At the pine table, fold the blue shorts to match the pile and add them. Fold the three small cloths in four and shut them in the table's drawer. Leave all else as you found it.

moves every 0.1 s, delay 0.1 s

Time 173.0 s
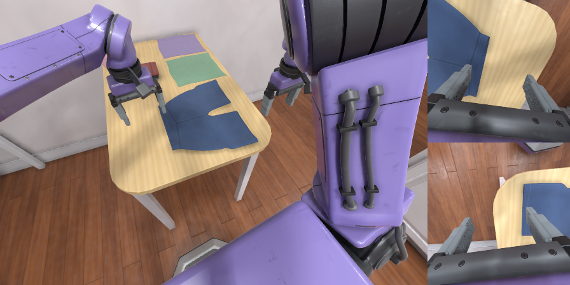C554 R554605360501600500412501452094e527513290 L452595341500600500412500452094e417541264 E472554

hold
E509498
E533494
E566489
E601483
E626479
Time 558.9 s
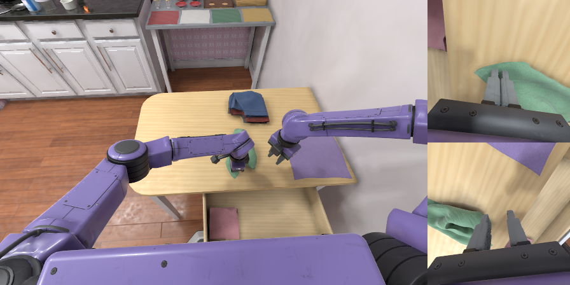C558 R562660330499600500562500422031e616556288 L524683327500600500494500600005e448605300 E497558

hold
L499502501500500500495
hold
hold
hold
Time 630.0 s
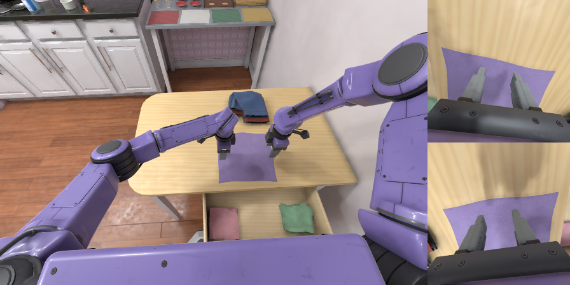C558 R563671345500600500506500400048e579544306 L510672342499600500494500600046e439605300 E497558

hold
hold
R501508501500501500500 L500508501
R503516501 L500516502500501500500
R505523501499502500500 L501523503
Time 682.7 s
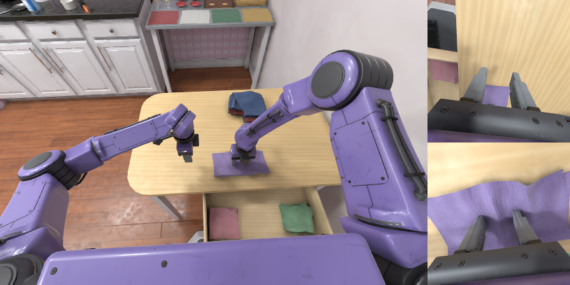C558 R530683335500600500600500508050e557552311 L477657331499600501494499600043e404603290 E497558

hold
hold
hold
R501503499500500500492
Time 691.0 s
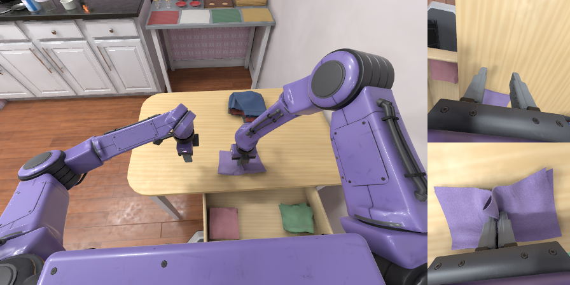C558 R530682335500600501600500508007e557552310 L477657331499600500494500600043e404603290 E497558

R500474499500501500495
R500473499
R500473500
R500473500
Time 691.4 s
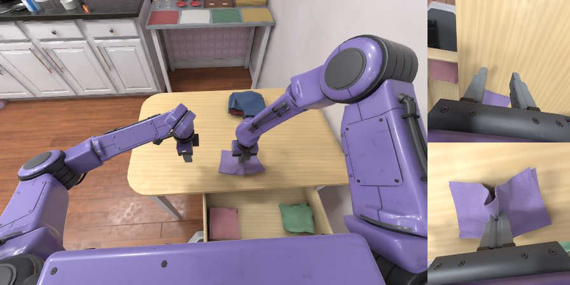C558 R530674335500600501600500507004e559546308 L477657331499600501494499600043e404603290 E497558

R500473500499501500500
R500474500
R500477500
R499482500
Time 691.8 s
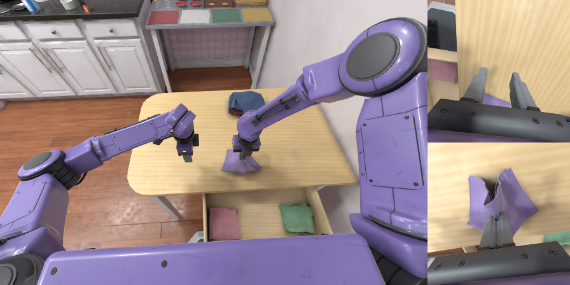C558 R530666335500600500600500506004e562540305 L477657331499600500494500600043e404603290 E497558

R500489499
hold
hold
hold
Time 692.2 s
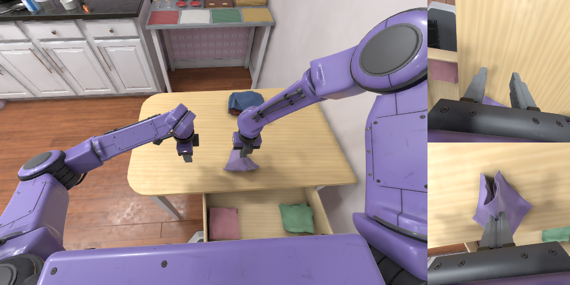C558 R530662335500600500600500506004e564537304 L477657331499600500494500600043e404603290 E497558

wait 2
R501486497498500501500
R502473495496500500500
R503461493495500500500
R504459491494500500500
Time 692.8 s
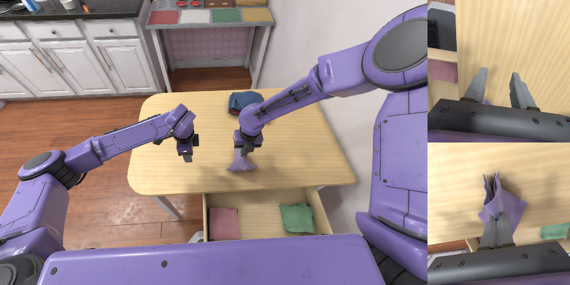C558 R531657334500600498600500506004e566535302 L477657331499600500494500600043e404603290 E497558

R503469493
L500500500
hold
hold
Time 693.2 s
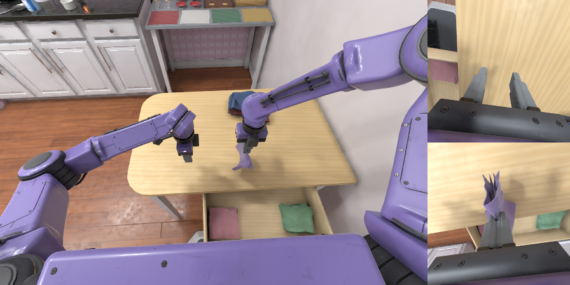C558 R532648332500600494600500506004e572530298 L477657331499600501494499600043e404603290 E497558

hold
hold
hold
hold
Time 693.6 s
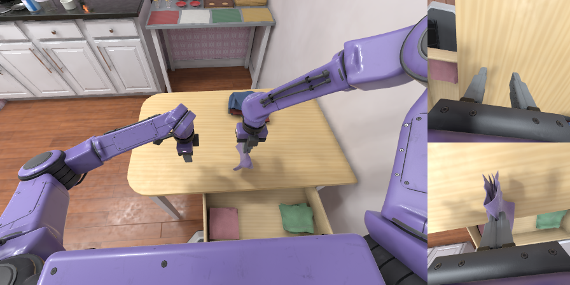C558 R532648332500600494600500506004e572530298 L477657331499600500494500600043e404603290 E497558

hold
hold
hold
hold
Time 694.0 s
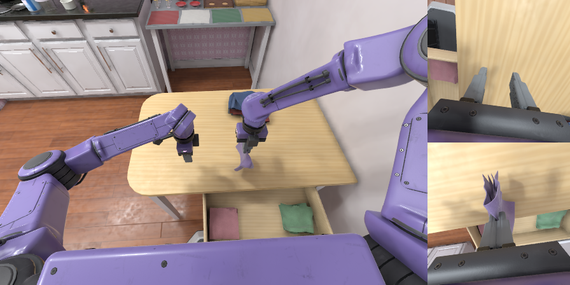C558 R532648332500600494600500506004e572530298 L477657331499600500494500600043e404603290 E497558

hold
hold
hold
hold
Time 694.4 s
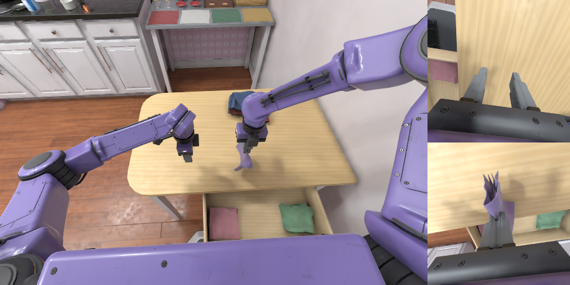C558 R532648332500600494600500506004e572530298 L477657331499600500494499600043e404603290 E497558

hold
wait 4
Re510506502
Re522513505
Re533521507
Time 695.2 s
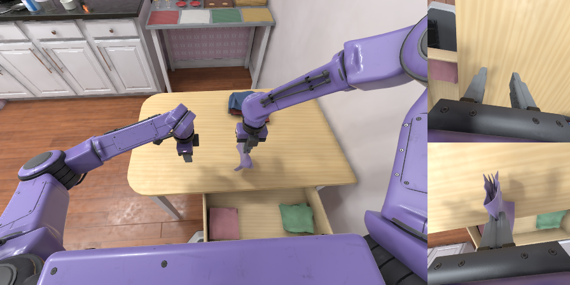C558 R532648332500600494600500506004e572530298 L477657331499600500494499600043e404603290 E497558

Re538527508
R501500495499500500500e534523505
R502500485e523513500
R502500469497500499500e512500495
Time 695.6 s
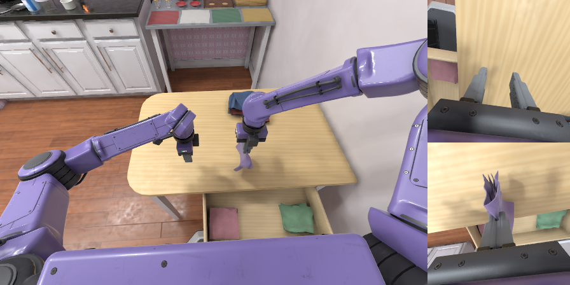C558 R531648332500600493600500506004e583537300 L477657331499600500494499600043e404603290 E497558

R502500453496500498500e506491492
R502500443494500498500
R502500439493500498500
R502501441493499498500
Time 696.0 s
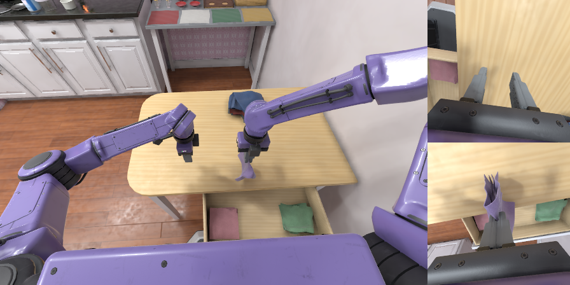C558 R532648320501599490600499506004e587536298 L477657331499600500494500600043e404603290 E497558

R501501445493499498500
R500502449493499498500
R499503453494500498500
R499509456
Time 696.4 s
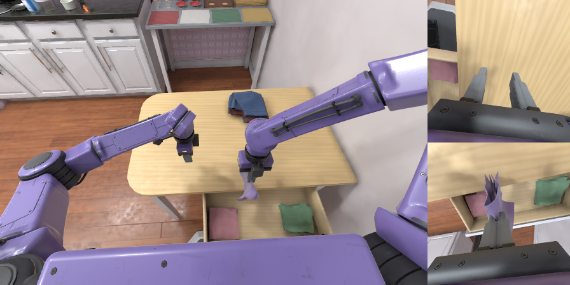C558 R533649302504598483600497507004e585532296 L477657331499600500494500600043e404603290 E497558

R498516458497500499500
R497525462497500500500
R497531465497500500500
R497534471e466517518
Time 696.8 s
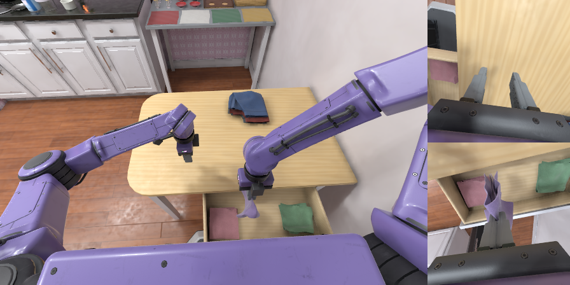C558 R532653288505598479600496507004e580532298 L477657331499600500494499600043e404603290 E497558

R497535475501500501500e461516516
R496535480503500501500
R496535484506500502500
R496535488508500502500e435511504
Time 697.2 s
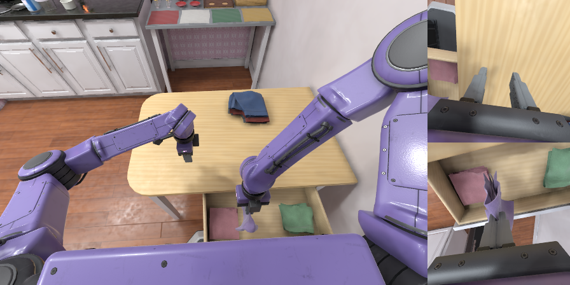C558 R532664280505597478600497507004e568537303 L477657331499600500494500600043e404603290 E497558

R498535489508500502500e451521507
R498532491507500503500e480532513
R498528494506500503500
R499520498
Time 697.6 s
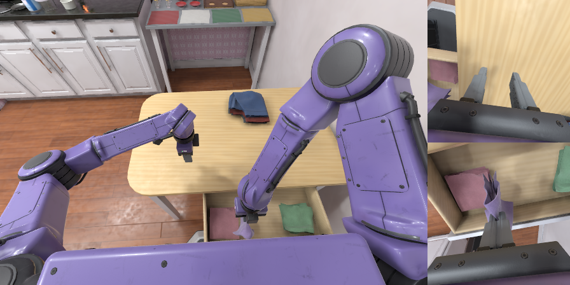C558 R531675276503599486600498507004e552543306 L477657331500600501494499600043e405603290 E497558

R499512500503501502500
hold
R499501500501500500500
hold
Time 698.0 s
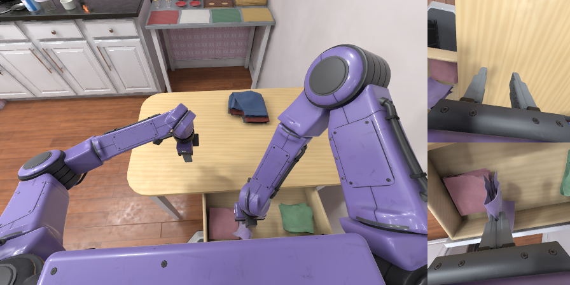C558 R530680275500599489600501506004e554550309 L477657331499600500494499600043e404603290 E497558

hold
hold
hold
hold
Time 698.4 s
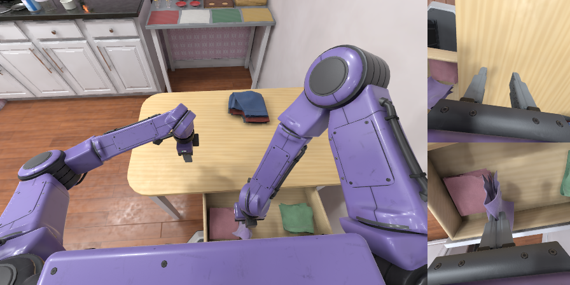C558 R530680275500599490600500506004e554550309 L477657331499600500494499600043e404603290 E497558

hold
hold
hold
hold
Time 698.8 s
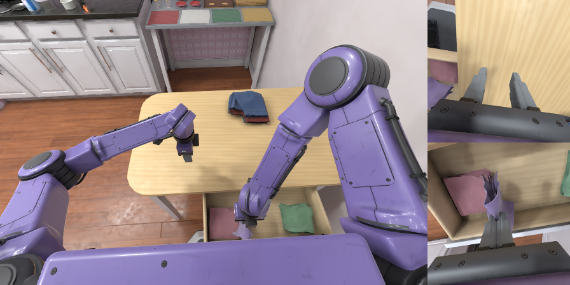C558 R530680275501599490600500506004e554550309 L477657331499600500494499600043e404603290 E497558

hold
hold
hold
hold
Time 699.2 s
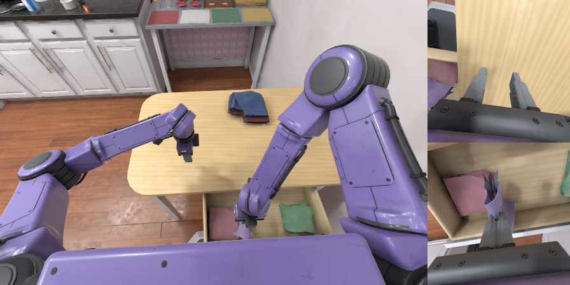C558 R530680275501599490600500506004e554550309 L477657331499600500494499600043e404603290 E497558

hold
hold
R501503500
R501507501501500501500
R503511502502500502500
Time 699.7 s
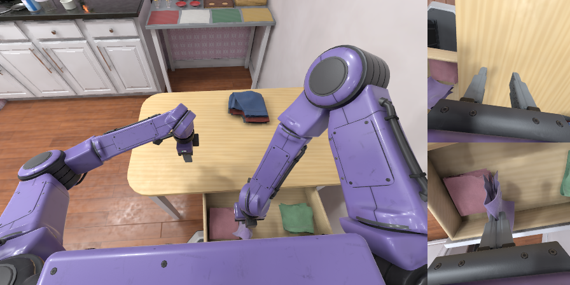C558 R530680275501599490600500506004e554550309 L477657331499600500494499600043e404603290 E497558

R505514502503500503500
R509513503503501504500
R511511502503501504500
R514508502502501505500
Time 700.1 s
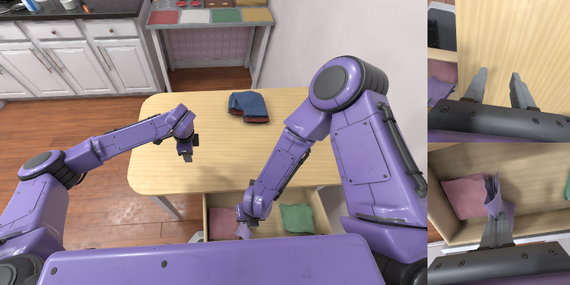C558 R532684276497600492600503506004e560556312 L477657331499600500494499600043e404603290 E497558

R517506501502500505500
R520505501501500505500
R523504501501500505500
R524504502501500505500
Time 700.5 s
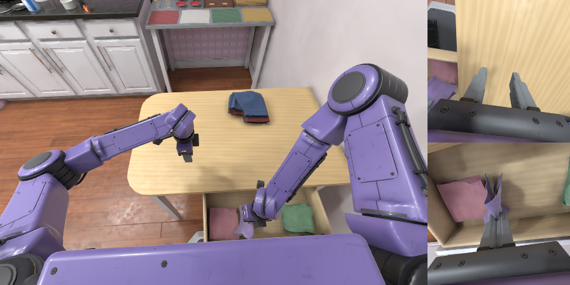C558 R537686277492599494599509506004e571560312 L477657331500600501494499600043e404603290 E497558

R524504501501500505500
R524505501501500505500
R523506500501500506500e548508484
R521509501501500506500e554513479
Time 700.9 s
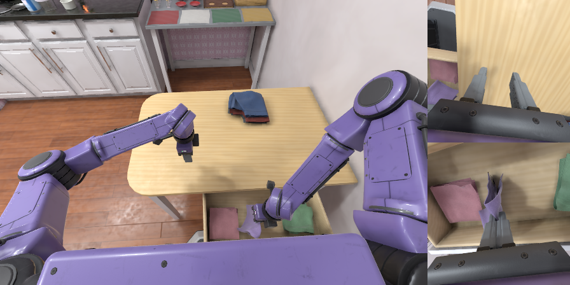C558 R545688277486599495599514506004e585562310 L477657331499600500494499600043e404603290 E497558

R520511501502500507500e556517474
R520514501502500507500e554518471
R520516501502501507500e549519469
R519517501501501507500e545519467
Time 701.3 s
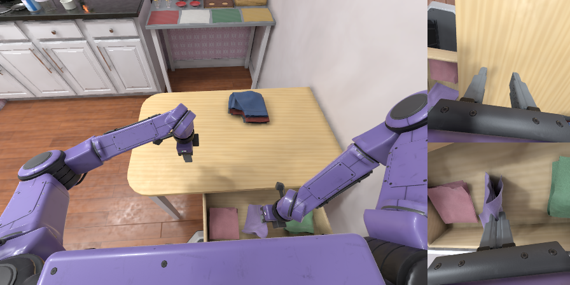C558 R551692278479598497597521506004e601567303 L477657331499600500494499600043e404603290 E497558

R519517501501500507500e541517466
R519517500501500507500e536517466
R519518500501500507500e529515470
R518518501501500506500e523515472
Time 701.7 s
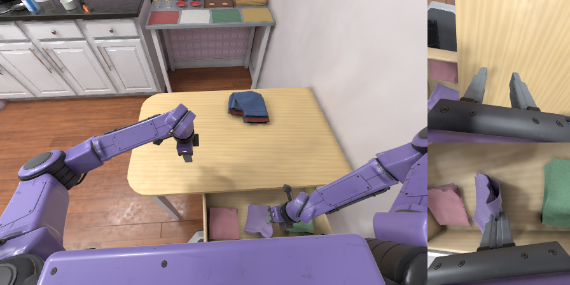C558 R557697278471596498596529506004e615573293 L477657331499600500494499600043e404603290 E497558

R518518501500500505500e519515475
R517517501500500505500e515513479
R517517501500500505500e512512482
R516516501500500505500e510511484
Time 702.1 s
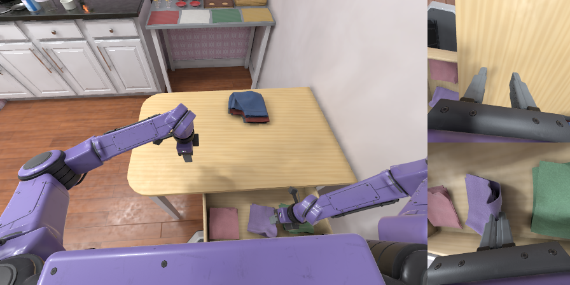C558 R563703279466594498594534506004e622577285 L477657331499600501494499600043e404603290 E497558

R516514501e508510486
R513511501500500503500
R510508501500500502500
R506505500
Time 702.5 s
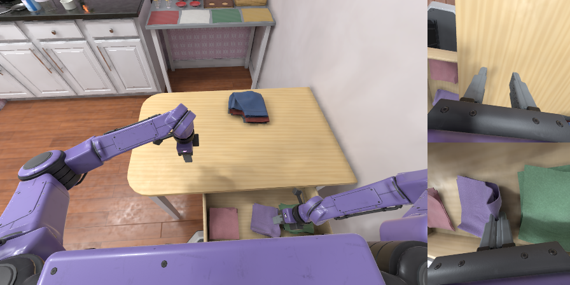C558 R567707279462592498592538506004e624581280 L477657331499600501494499600043e404603290 E497558

hold
R501501500
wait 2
R500499500500500500515
R500498500500500500528
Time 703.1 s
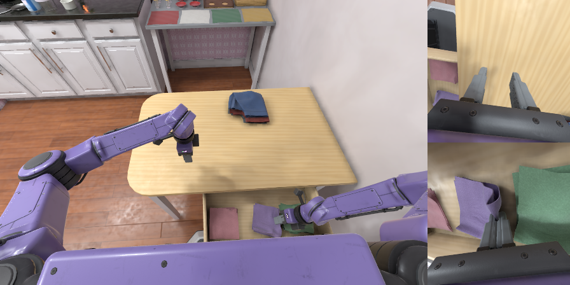C558 R569708279461592498592539506004e625581279 L477657331499600500494499600043e404603290 E497558

R501496500
R502494500500500500509
R504490500500500498500e504490495
R506487500500500496500e504487495
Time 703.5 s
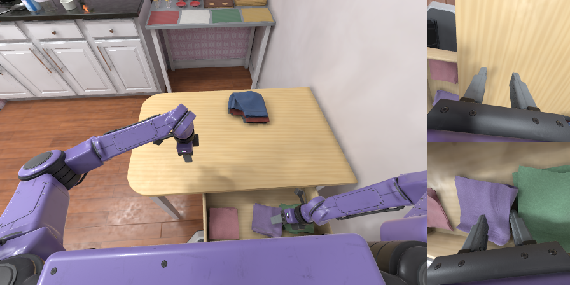C558 R569707279461592498592539506041e625580279 L477657331499600500494500600043e404603290 E497558

R509483500500500493500
R511479500500500490500
R511474500500500487500e502475495
R510470500500500486500e501473495
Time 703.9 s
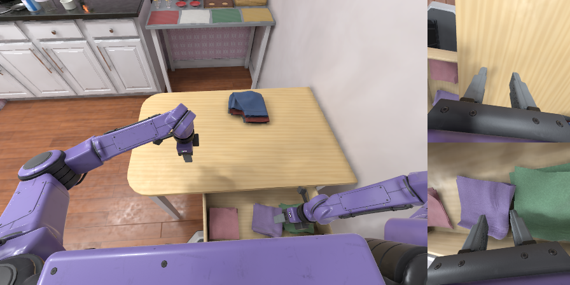C558 R571702280467594498594533506041e626575278 L477657331499600500494500600043e404603290 E497558

R507471500501500487500e499476497
R505475500501500489500e498478500
R503483500500500492500e497486502
Re498492502
